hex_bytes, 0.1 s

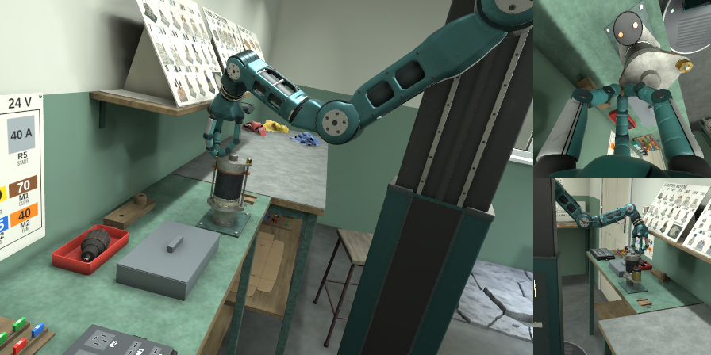R -90 249 931, -7 100 1, 35 3 -94, 7, tips 0 -12 152, 10 6 152, -10 6 152. Base. Camera 462, 6 31 95, 98 -18 0

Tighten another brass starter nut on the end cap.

8008008008027F7A55F1380081B7ED7DE7EC7E18237EE7DB800800800
